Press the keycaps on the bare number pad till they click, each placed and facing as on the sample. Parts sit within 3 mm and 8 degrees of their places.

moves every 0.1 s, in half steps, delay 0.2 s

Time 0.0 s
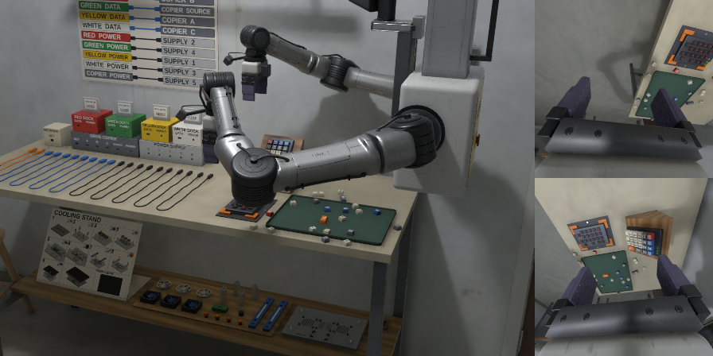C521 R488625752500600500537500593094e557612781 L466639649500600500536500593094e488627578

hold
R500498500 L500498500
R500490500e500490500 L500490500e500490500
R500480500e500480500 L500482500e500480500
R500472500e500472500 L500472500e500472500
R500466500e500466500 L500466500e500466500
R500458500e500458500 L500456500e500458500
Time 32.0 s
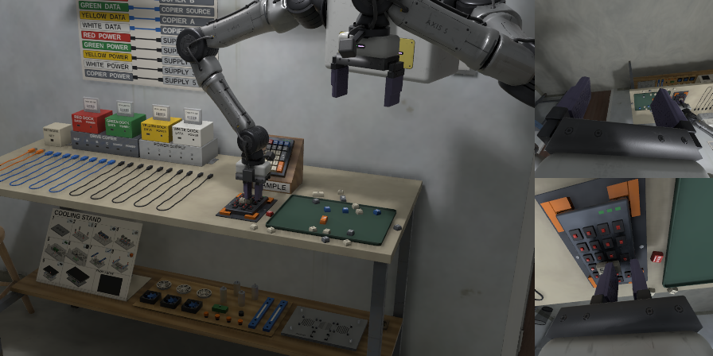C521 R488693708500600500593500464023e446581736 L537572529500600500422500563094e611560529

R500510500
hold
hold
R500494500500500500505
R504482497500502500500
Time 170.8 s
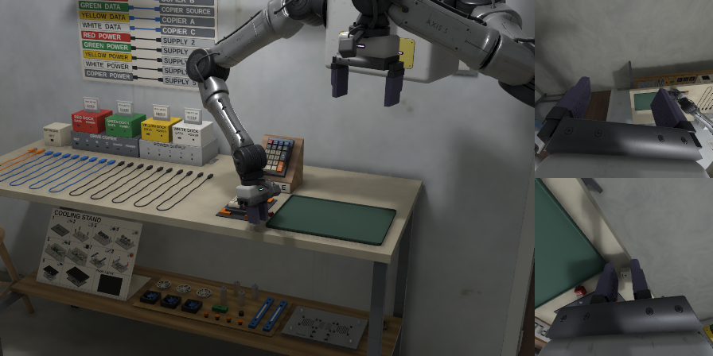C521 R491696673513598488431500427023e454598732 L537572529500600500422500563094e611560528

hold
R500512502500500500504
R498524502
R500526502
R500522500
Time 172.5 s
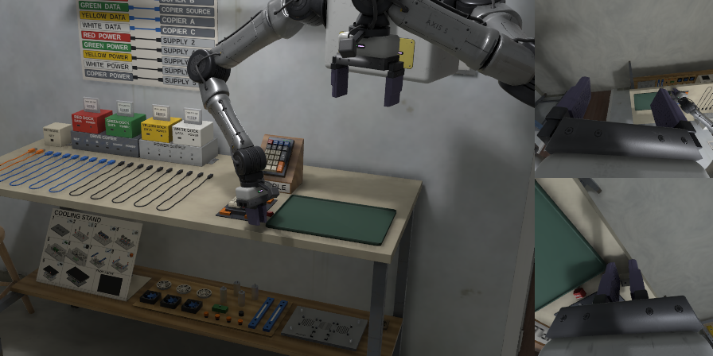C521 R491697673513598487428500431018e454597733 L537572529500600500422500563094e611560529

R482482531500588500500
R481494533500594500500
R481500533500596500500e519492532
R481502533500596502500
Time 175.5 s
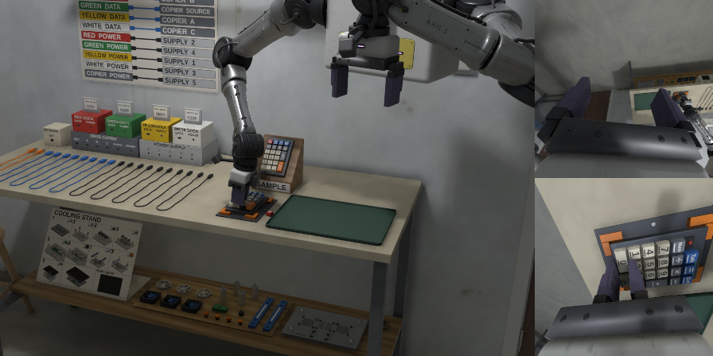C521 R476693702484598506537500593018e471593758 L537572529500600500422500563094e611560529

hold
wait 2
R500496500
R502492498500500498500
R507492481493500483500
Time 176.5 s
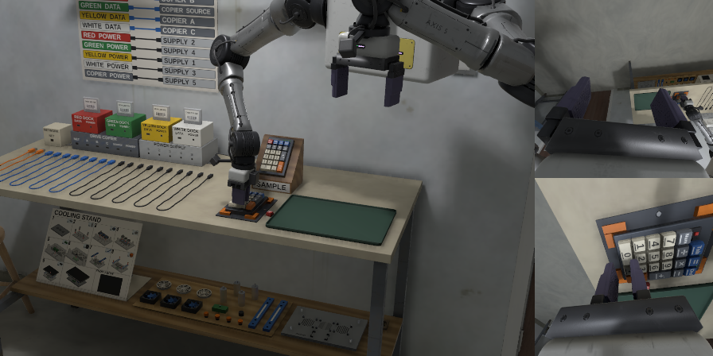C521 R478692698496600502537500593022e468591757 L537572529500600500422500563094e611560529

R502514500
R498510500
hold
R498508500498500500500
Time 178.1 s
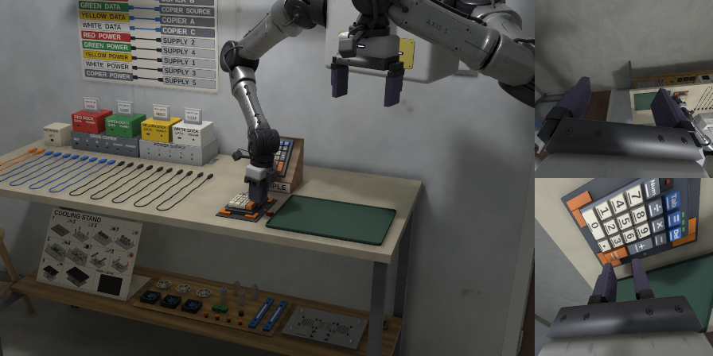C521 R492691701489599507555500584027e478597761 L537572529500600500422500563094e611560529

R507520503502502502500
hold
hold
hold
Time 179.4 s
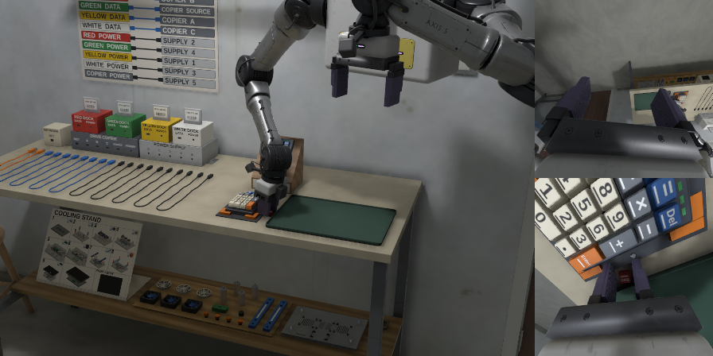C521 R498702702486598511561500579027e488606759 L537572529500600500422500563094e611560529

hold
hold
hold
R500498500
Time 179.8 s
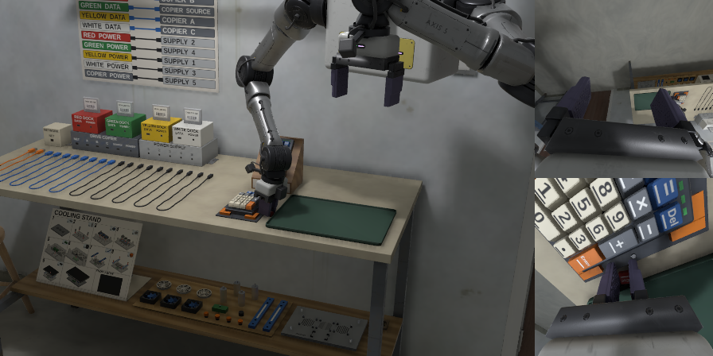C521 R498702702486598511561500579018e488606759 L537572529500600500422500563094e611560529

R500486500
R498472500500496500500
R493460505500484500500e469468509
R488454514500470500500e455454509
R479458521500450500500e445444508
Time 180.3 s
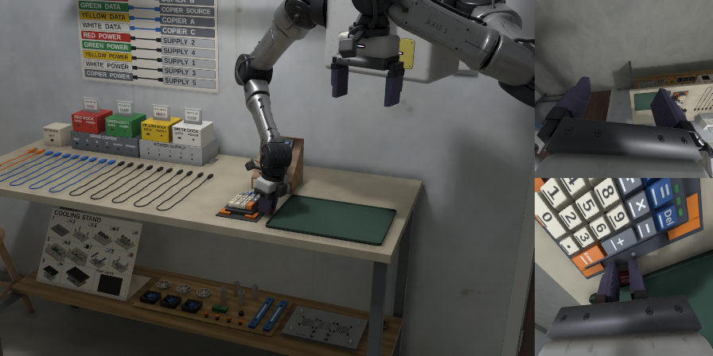C521 R498699702486598511560500580018e487605760 L537572529500600500422500563094e611560529

R474468528500432500500e442440504
R470484533500420500500e443440500
R468494533500416500500
R468500533500416500500
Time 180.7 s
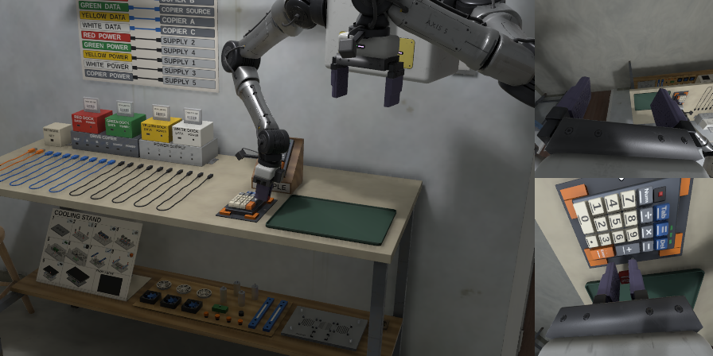C521 R494690706483598505529500596018e476594762 L537572529500600500422500563094e611560529

R471500535500416500500
R471500535500414500500
R471500535500416498500
R472502532500420498500
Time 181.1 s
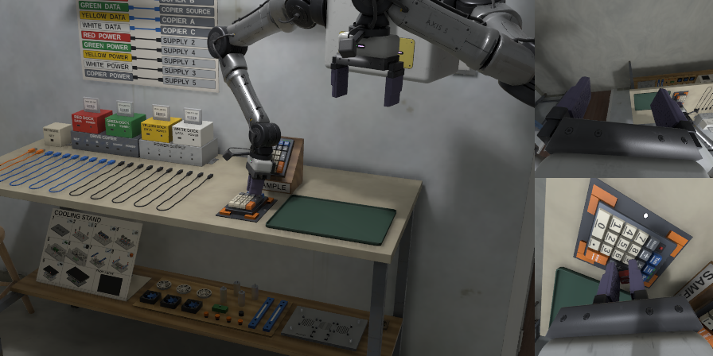C521 R487690713483598494466500594018e466582761 L537572529500600500422500563094e611560529

R474504530500426500500
R481506525500440500500
R485508520500456500500
R492508511500472500500
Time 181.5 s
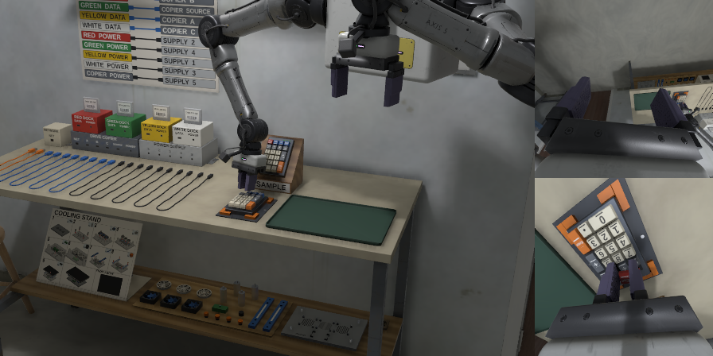C521 R481690720490598485419500559018e460574759 L537572529500600500422500563094e611560529

R495508505500484500500
R498504502
hold
hold
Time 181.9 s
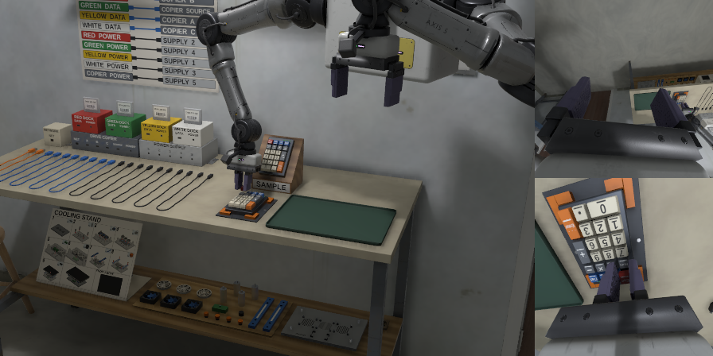C521 R479692723494598483407500537018e459573758 L537572529500600500422500563094e611560529

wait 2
R500504500
R500508500
R502508500
R502506500500500500515
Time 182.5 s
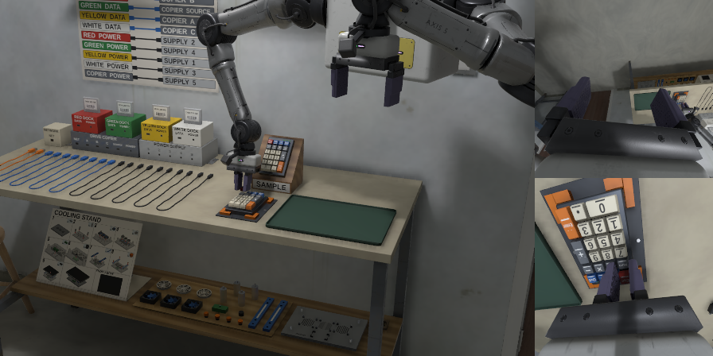C521 R479692723494598483407500537018e459573758 L537572529500600500422500563094e611560529

R500502500500500500505
hold
hold
hold
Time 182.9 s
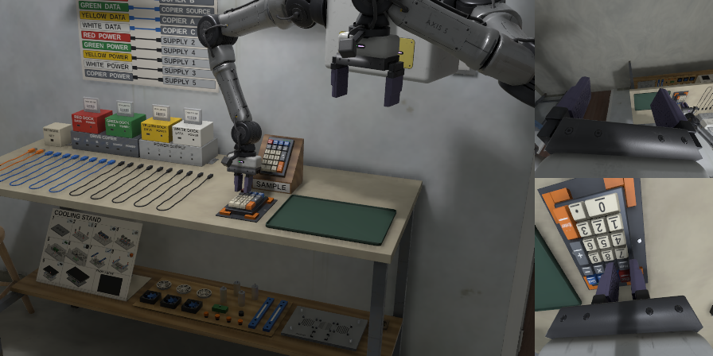C521 R479693723494598483407500537025e460574759 L537572529500600500422500563094e611560529

R500496500
R502492502504500499500
R517492504520500495500
R531496506531500489500
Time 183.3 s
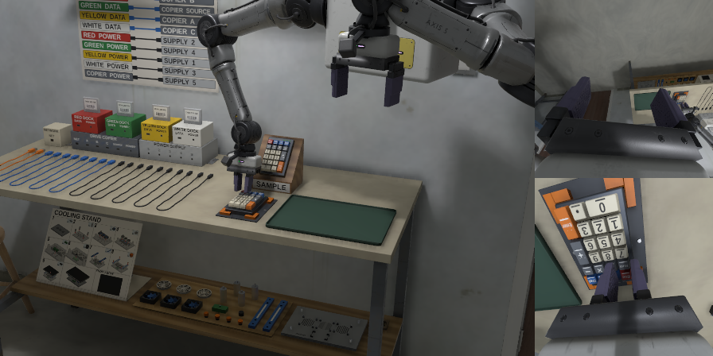C521 R479693723494598484407500537023e460574759 L537572529500600500422500563094e611560529

R527506502525498488500
R512512502
R500514502
R500514502
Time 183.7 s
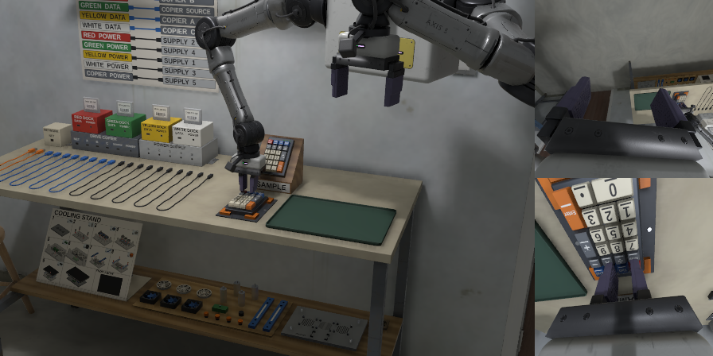C521 R484693724500600500407500537023e458575756 L537572529500600500422500563094e611560529

R500510500
hold
hold
R500494500500500500540
R500476498502500500540
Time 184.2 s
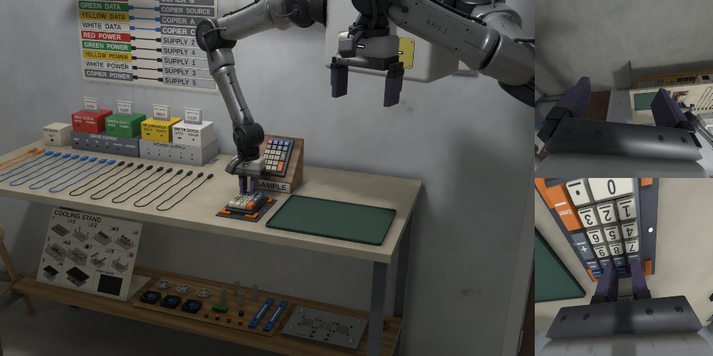C521 R484694724500600500407500536023e459577756 L537572529500600500422500563094e611560529

R499438496506502497540
R501410494510500497540
R503414490519500493540
R506434485525500490540
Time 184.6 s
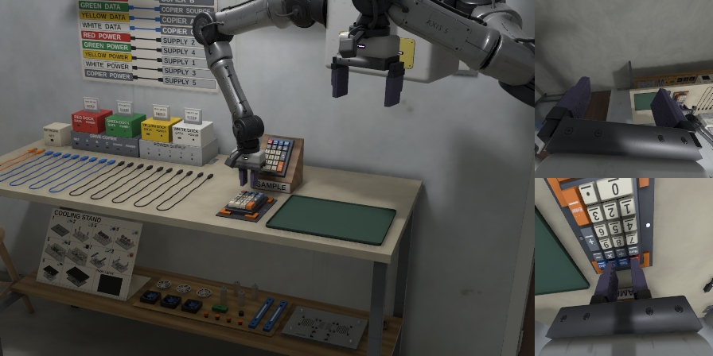C521 R484685724501600503407500537028e457572756 L537572529500600500422500563094e611560529

R508466483523500491540
R506490487519500491540
R505500491513500494535
R501502496
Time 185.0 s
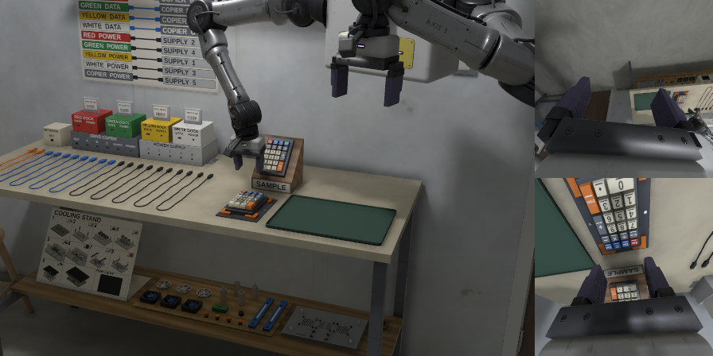C521 R485674721507598519407500537064e453564754 L537572529500600500422500563094e611560529

R502502500502500500500
hold
hold
hold
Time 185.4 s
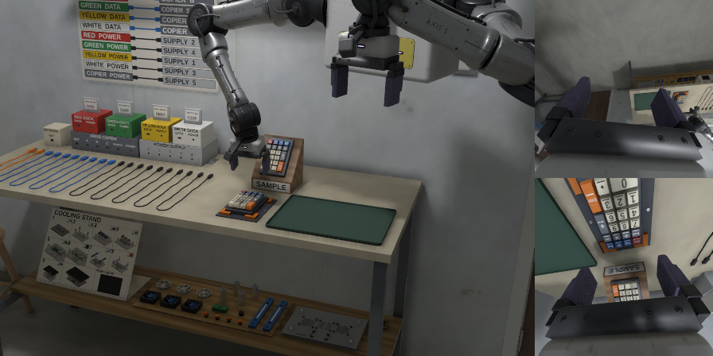C521 R485674720509597523407500537094e453567754 L537572529500600500422500563094e611560529

hold
hold
hold
hold
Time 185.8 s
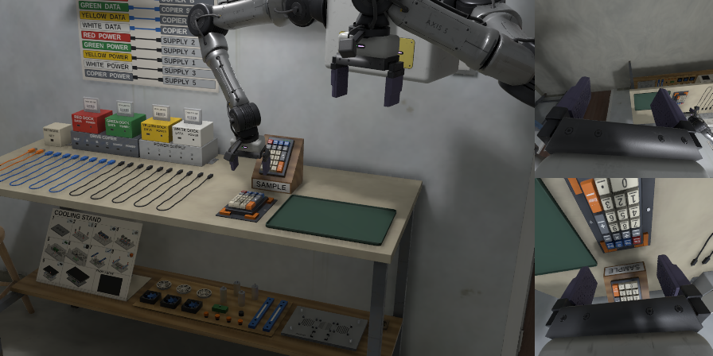C521 R486674720509597523407500537094e453567754 L537572529500600500422500563094e611560529

hold
hold
hold
hold
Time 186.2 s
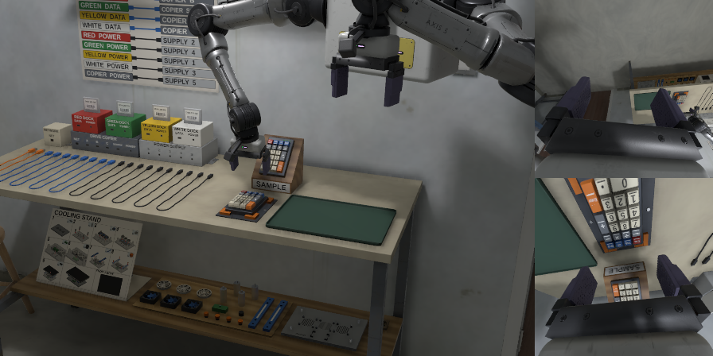C521 R486674720509597523407500537094e453567754 L537572529500600500422500563094e611560529

done
